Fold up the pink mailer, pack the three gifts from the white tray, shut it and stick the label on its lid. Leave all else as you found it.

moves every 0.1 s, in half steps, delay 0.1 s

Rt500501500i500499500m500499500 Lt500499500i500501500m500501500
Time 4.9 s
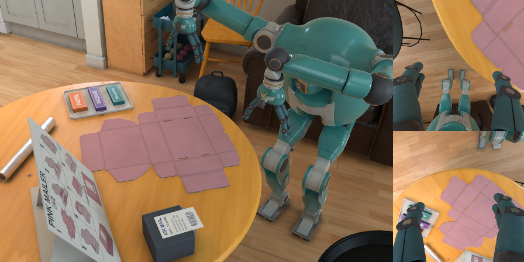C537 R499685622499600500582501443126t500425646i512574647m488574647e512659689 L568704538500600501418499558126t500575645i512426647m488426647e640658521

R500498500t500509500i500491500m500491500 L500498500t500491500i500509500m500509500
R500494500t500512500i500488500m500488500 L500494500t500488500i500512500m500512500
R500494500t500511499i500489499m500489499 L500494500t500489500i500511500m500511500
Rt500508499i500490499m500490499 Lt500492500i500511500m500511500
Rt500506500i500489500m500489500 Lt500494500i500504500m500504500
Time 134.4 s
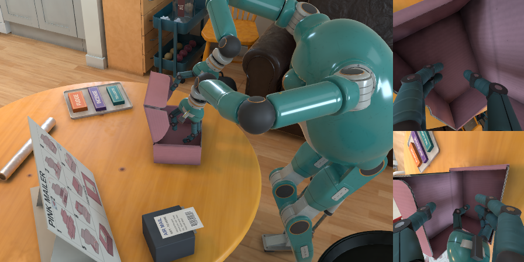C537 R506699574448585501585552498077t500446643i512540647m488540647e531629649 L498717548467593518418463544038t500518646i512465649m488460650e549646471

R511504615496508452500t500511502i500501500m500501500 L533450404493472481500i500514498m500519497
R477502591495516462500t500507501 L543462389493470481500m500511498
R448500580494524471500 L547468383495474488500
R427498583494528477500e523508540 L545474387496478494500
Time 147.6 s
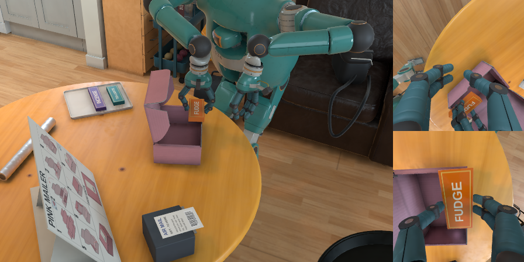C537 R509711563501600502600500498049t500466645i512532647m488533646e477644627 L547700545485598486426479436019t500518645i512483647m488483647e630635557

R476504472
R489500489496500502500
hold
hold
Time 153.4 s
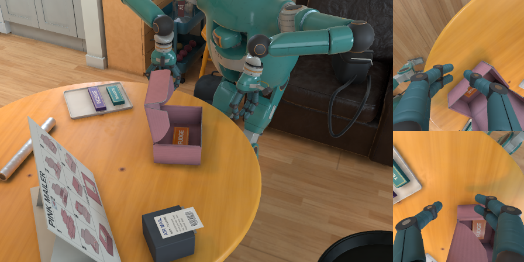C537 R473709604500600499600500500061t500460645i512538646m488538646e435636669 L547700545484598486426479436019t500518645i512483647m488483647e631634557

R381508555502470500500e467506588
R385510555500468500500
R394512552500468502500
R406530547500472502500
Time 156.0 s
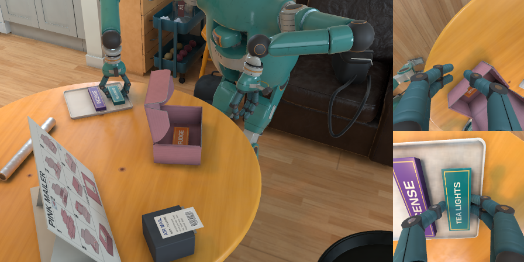C537 R431734624500600500592500538041t500470646i512528647m488528647e427648692 L547700545485598486426479436019t500518645i512483647m488483647e630634557

Rt500514496i500491497m500491497
Rt500515495i500489497m500489497
Rt500516496i500487497m500487497
hold
hold
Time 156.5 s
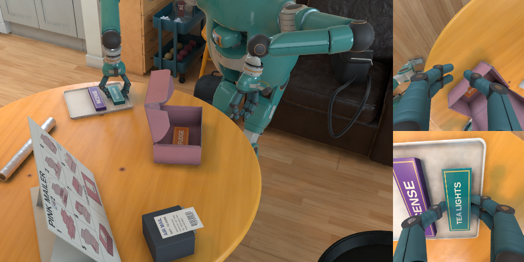C537 R431734624500600500593500538039t500471645i512528646m488528646e427648692 L547700545485598486426479436019t500518645i512483647m488483647e630634557

R500484500
R502466500
R517442493500506500500
R537426489500514500500
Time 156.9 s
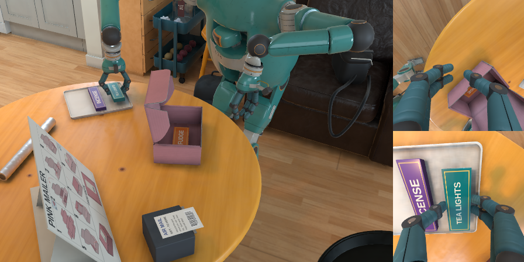C537 R432727623500600500593500536039t500471645i512528646m488528646e427645693 L547700545485598486426479436019t500518645i512483647m488483647e630634557

R566422479500520500500
R592432471500524500500
R609452464502526500500e512474447
R615470461502530500500e517480431
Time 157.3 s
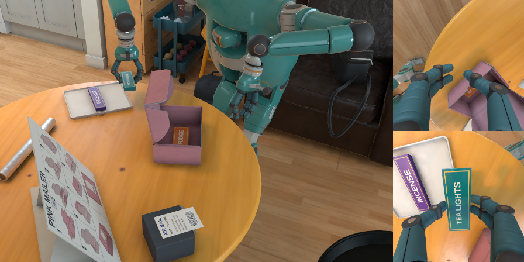C537 R451713618500600500598500520039t500471645i512528646m488528646e429638687 L547700545485598486426479436019t500518645i512483647m488483647e630635557

R619482461500532500500e524486420
R623482461500530500500e530484416
R627492472500522498500e537490415
R628490474498514498500
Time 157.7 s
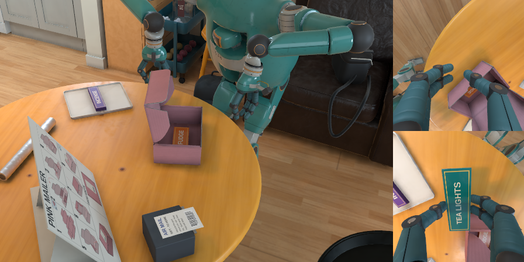C537 R478709610499600500600501499039t500471645i512528646m488528646e436635668 L547700545485598486426479436019t500518645i512483647m488483647e630635557

R624496475
R619496469
R605498442500500500500
R589502415
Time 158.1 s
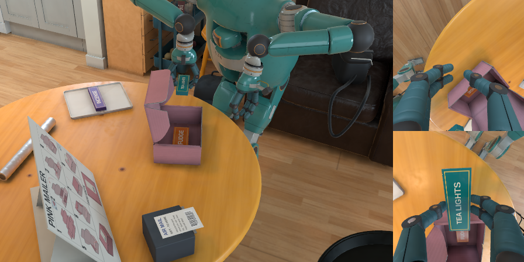C537 R504708601499600500600501496039t500471645i512528646m488528646e450635648 L547700545485598486426479436019t500518645i512483647m488483647e630635557

R566504397e584510420
R541506387e579516434
R505506380
R473508382
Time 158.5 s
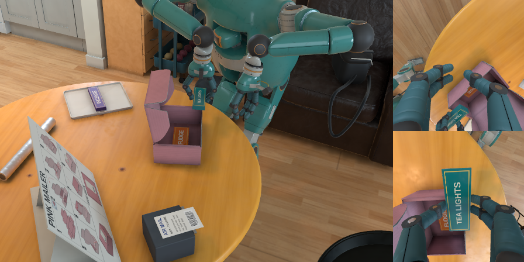C537 R514710577500600501600500496039t500471645i512528646m488528646e467639633 L547700545485598486426479436019t500518645i512483647m488483647e630635557

R448506390
R441508405
R455506438
R476504472
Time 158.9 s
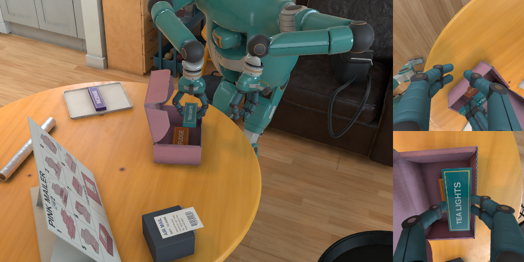C537 R504711558501600501600499496039t500471645i512528646m488528646e479646626 L547700545485598486426479436019t500518645i512483647m488483647e630635557

R489500491
R494500498498500502500
R496500500498500502500
hold
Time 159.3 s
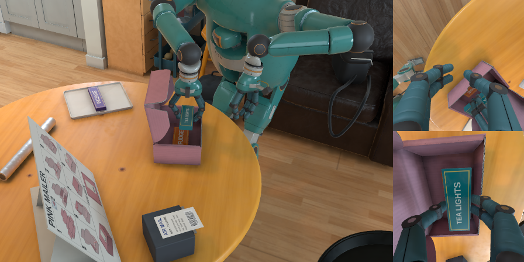C537 R503712557500600500600500496039t500471645i512528646m488528646e479646626 L547700545485598486426479436019t500518645i512483647m488483647e630635557

hold
hold
R480542494
R467582491
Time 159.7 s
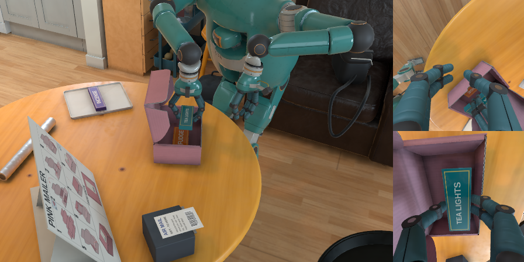C537 R501715556500600500600500496039t500471645i512528646m488528646e479648626 L547700545484598486426479436019t500518645i512483647m488483647e631635557

R476590496
R492570499
R500544500
R500522500
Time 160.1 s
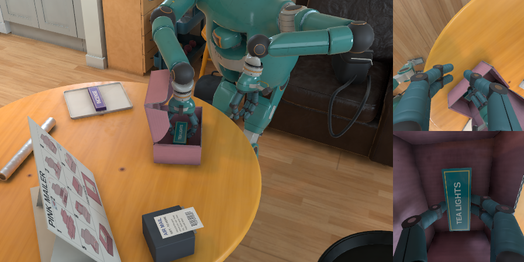C537 R498731556500600500600500496039t500471645i512528646m488528646e480658626 L547700545485598486426479436019t500518645i512483647m488483647e630635557

hold
hold
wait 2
R500500500500500500500
hold
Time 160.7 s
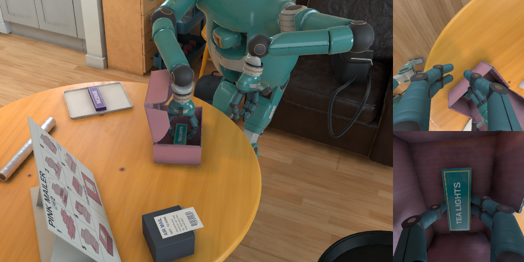C537 R498731555500600500600500496039t500471645i512528646m488527646e479658626 L547700545485598486426479436019t500518645i512483647m488483647e630635557

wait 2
Rt500514496i500490498m500489498
Rt500506499i500496499m500496499
Rt500499500i500501500m500501500
Rt500498500i500502500m500502500
Rt500497500i500503500m500503500
Rt500497500i500504500m500504500
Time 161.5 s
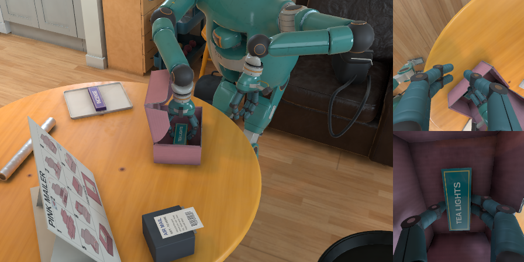C537 R498731555500600500600500496044t500468645i512530646m488530646e479658626 L547700545485598486426479436019t500518645i512483647m488483647e630635557

Rt500497500
Rm500503500
hold
Rt500499500i500501500
R500498500
R502462500
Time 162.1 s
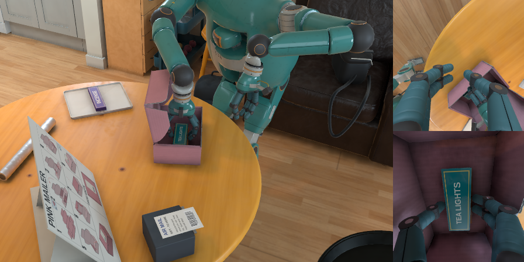C537 R498731555500600500600500496051t500465645i512533646m488534646e479658626 L547700545485598486426479436019t500518645i512483647m488483647e631635557

R506414500
R531404512
R564426531
R566456559
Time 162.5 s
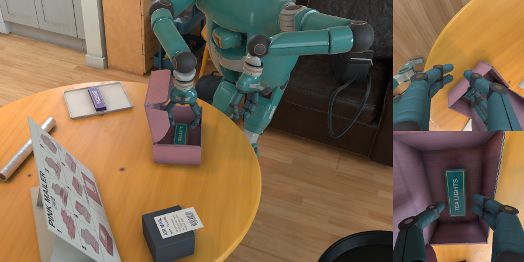C537 R503715557500600499600500496051t500465645i512533646m488534646e477646627 L547700545485598486426479436019t500518645i512483647m488483647e631635557

R549478588502500500500
R526490604
R501492614
R471494612
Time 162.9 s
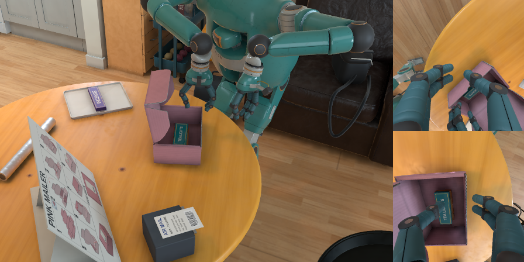C537 R512709577499600499600501497051t500465645i512533646m488534646e464638635 L547700545484598486426479436019t500518645i512483647m488483647e631635557

R442496606
R417500588
R399502562
R387506539
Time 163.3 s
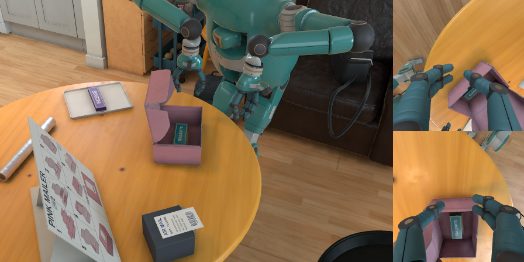C537 R498708598499600499600501496051t500465645i512533646m488534646e446636653 L547700545484598486426479436019t500518645i512483647m488483647e631635557

R378506523
R374506518502494498500e456504573
R374506522502484498500
R374506524500478500500
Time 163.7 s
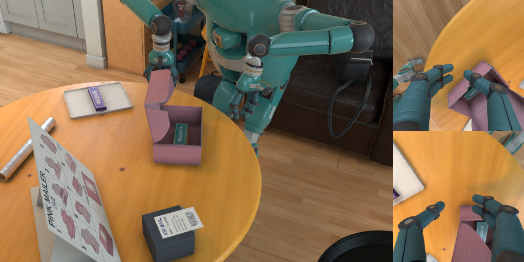C537 R472709603501600500600499500051t500465645i512533646m488534646e435637669 L547700545484598486426479436019t500518645i512483647m488483647e631635557

R376506527500476502500
R378504527500476502500
R380506527500476502500
R384510527500476502500
